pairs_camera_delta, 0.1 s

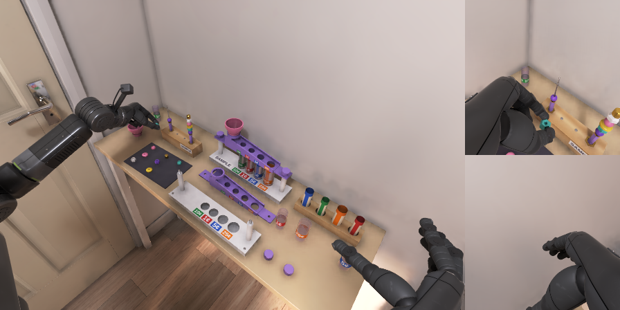R 206 113 356, -4 -44 90, 97 -24 -7, 96, tips 15 -12 123, 21 106 124, 4 106 125, -13 107 122, -28 104 102. L -257 -104 877, 62 40 68, 33 65 -68, 5, tips 15 -32 125, 16 -59 126, 6 -44 69, -10 -41 61, -22 -40 55. Base. Camera 659, 2 -73 -68

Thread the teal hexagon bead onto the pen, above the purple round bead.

R: position x=+0 y=+0 z=+0 rotation rx=+0.0 ry=-0.1 rz=+0.1 | L: position x=-4 y=-42 z=+13 rotation rx=+0.0 ry=-0.9 rz=-0.9 grip=-5 thumb thumb_x=+1 thumb_y=-6 thumb_z=-1 index index_x=+0 index_y=+6 index_z=-2 middle middle_x=+0 middle_y=+0 middle_z=+0 ring ring_x=+0 ring_y=+0 ring_z=+0 little little_x=+0 little_y=+1 little_z=+0
